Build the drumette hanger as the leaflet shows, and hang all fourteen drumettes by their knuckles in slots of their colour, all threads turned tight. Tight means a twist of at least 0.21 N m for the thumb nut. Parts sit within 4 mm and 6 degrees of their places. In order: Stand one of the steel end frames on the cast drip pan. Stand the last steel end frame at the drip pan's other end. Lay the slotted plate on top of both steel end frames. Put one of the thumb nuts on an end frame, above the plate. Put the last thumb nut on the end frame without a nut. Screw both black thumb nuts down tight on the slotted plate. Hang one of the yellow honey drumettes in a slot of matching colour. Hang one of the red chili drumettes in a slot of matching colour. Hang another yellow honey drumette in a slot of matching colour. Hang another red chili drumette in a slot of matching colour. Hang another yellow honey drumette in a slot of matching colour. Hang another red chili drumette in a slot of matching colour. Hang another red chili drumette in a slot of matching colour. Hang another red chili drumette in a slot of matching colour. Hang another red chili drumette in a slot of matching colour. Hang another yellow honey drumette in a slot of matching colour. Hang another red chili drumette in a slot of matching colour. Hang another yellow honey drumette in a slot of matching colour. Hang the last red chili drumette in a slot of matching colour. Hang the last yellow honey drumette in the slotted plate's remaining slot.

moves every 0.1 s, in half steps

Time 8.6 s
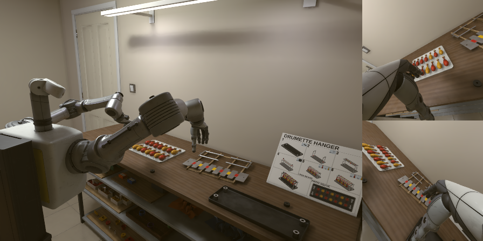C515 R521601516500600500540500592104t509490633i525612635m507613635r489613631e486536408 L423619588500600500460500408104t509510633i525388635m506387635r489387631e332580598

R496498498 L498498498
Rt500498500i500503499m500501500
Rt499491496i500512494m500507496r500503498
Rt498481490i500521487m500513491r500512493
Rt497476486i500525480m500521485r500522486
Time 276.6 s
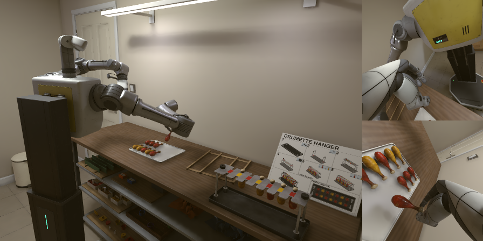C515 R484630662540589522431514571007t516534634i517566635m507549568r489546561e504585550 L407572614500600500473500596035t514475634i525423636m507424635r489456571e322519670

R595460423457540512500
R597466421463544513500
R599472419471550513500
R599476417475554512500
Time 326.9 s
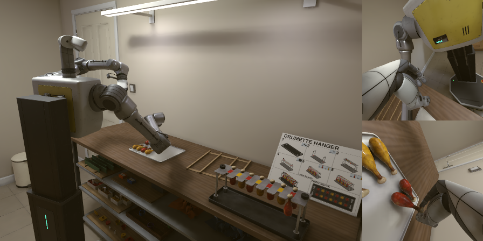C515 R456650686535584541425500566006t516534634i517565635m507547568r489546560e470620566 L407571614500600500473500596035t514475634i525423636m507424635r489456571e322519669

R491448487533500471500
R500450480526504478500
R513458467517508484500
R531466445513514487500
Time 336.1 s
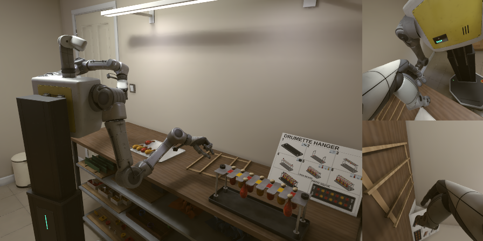C515 R543635564571562468552483584016t515528634i517574635m506547580r489543571e439638502 L407571614500600500473500596035t514475634i525423636m507424635r489456571e322519670

R444550592517450537500e540476458
R438546592514452541500
R430538591508452543500
R424530591504454546500
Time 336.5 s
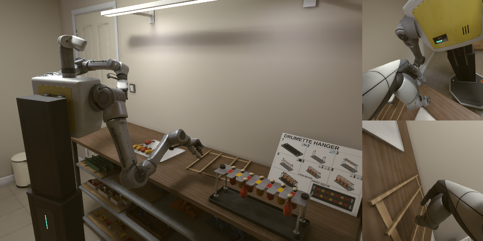C515 R531646585558581497526486596016t515528634i517574635m506547580r489543571e448634496 L407571614500600500473500596035t514475634i525423636m507424635r489456571e322519670

R418522590500454546500
R412518586496456545500
R407512585492456541500
R407508585490456539500e570478560
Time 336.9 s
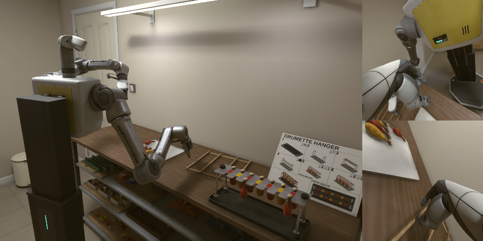C515 R515650601534594507502491600016t515528634i517574635m506547580r489543571e464628499 L407572614500600500473500596035t514475634i525423636m507424635r489456571e322519670

R405504583487456537500e563482577
R403502583487456537500e554484587
R401500583485456534500
R401498583485456532500
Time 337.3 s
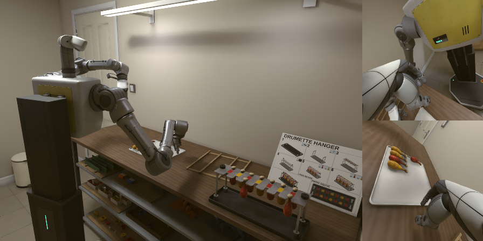C515 R492652621505600504469498595016t515528634i517574635m506547580r489543571e475624516 L407571614500600500473500596035t514475634i525423636m507424635r489456571e322519670

R399498582483456530500
R399498580482456528500e514486627
R401500577484458524500
R404502575484460522500
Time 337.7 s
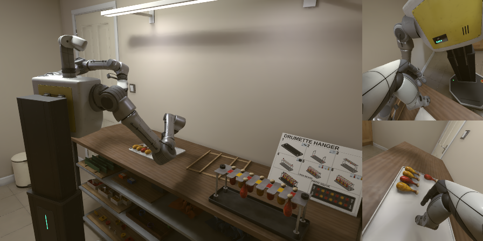C515 R471653637487599490441500581016t515528634i517574635m506547580r489543571e479622540 L407572614500600500473500596035t514475634i525423636m507424635r489456571e322519669

R416504564486464517500
R430506551489470513500
R451510533493480509500
R470512519496488504500
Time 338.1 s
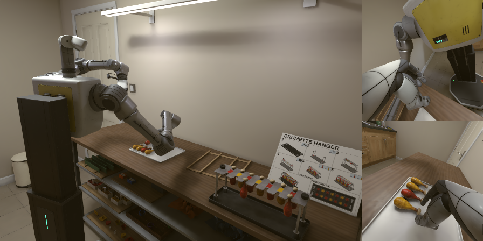C515 R457655648481596478425500566016t515528634i517574635m506547580r489543571e476618559 L407572614500600500473500596035t514475634i525423636m507424635r489456571e322519669

R483508510498494502500
R494502503
hold
hold
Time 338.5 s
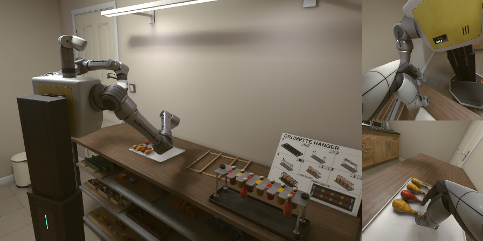C515 R455656650480595476423500564016t515528634i517574635m506547580r489543571e475618562 L407571614500600500473500596035t514475634i525423636m507424635r489456571e322519669

R498516498502502500500
R498532498t500501500
R498538496500502500500t501505500i500496500
R498530498
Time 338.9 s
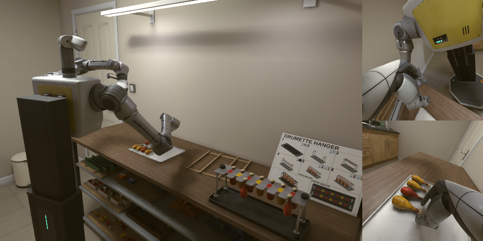C515 R455661649480595477424500565015t515529634i517574635m506547580r489543571e474619561 L407571614500600500473500596035t514475634i525423636m507424635r489456571e322519669

R498518498t501504500i500496500
Rt501503500i500496500
Rt501503500i500496500
Rt501503500i500495500
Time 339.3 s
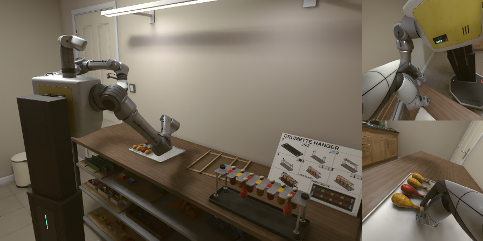C515 R455664649480595477424500565008t516534634i517569636m506547580r489543571e473620561 L407571614500600500473500596035t514475634i525423636m507424635r489456571e322519670

Rt501504500i500495500
Rt500503499i500496499
Rt501507498i501493498m500500497r500500497
Rt501508497i501492497
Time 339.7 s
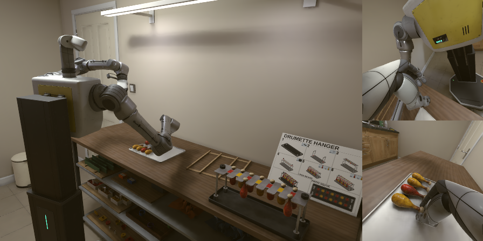C515 R455664649480595477424500565007t516534634i517567636m506547580r489543571e473620561 L407572614500600500473500596035t514475634i525423636m507424635r489456571e322519670

Rt501510498i501492498m500500496r500500497
Rt501509498m500500497r500500497
R498496498502500500500t501509498m500500497r500500497
R496490496509500493500t501509498m500500497r500500497
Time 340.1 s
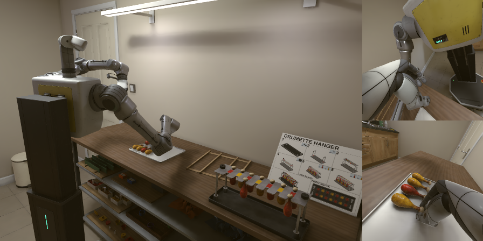C515 R455664649480595477424500565006t516535634i517566636m506547575r489544566e473620561 L407572614500600500473500596035t514475634i525423636m507424635r489456571e322519669

R493482495521500484500t500509498m500500497r500501497
R491470493532500473500
R491462489541500464500t500509497i501492497m500500497r500501497e493526440
R491460487546500460500t500509497m500500497
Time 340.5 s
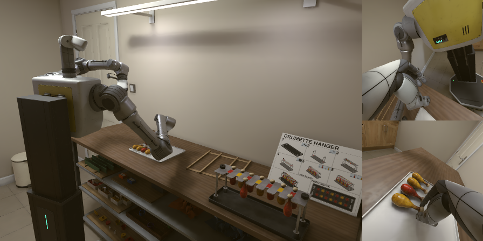C515 R455659649498600498424500565005t516535634i517566636m507547572r489545563e473623551 L407571614500600500473500596035t514475634i525423636m507424635r489456571e322519669

R489462487548500459500t500509497m500500497r500501498
R489462489545500462500t500509498i501492498m500501497
R489462491541500466500t500509498r500501499
R489454491537500468500t500509498r499501499
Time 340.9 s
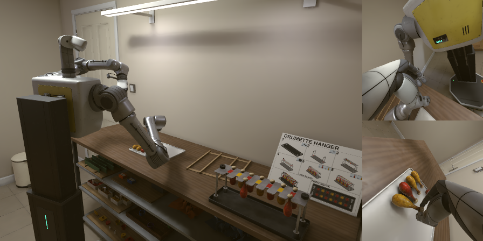C515 R455651648522594525424500565006t516535634i517566635m507548569r489545561e470629537 L407571614500600500473500596035t514475634i525423636m507424635r489456571e322519669

R491446489533500471500t500509498e474518462
R501444490524502480500t500509498
R519444488513502489500t500509498
R550442481502504498500t500509497
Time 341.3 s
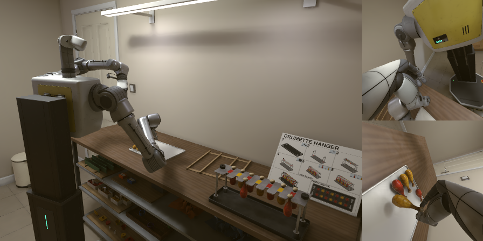C515 R455640647537582543425499566006t516535635i517566635m507548568r488546560e467630531 L407571614500600500473500596035t514475634i525423636m507424635r489456571e322519670

R580440475494508505500t500509497
R597440467493510509500t500509497e565454486
R603440458493510509500t500509498e562452478
R604444452493512509500t500509498e560450470
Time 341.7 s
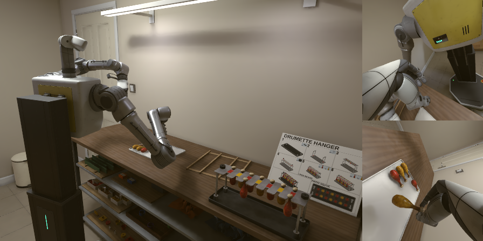C515 R475627640536585538429499570006t516535634i517566635m507548568r488546560e480621527 L407572614500600500473500596035t514475634i525423636m507424635r489456571e322519670

R604446448493514509500t500509498e555448465
R601452442493514509500t500509497e546450458
R599454437493512509500t500509497e538452452
R596458431495514511500t500509497e529456449
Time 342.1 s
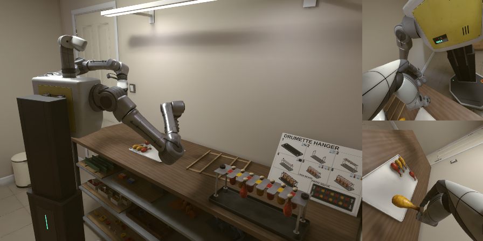C515 R493618630534588532435498576006t516535634i517566635m507548568r488546560e490611518 L407571614500600500473500596035t514475634i525423636m507424635r489456571e322519670

R594462425497514510500t500509498e523460444
R587466416497514508500t500509498e515464440
R582470410497514508500t500509498e508468437
R573476403497516508500t500509497e498474434
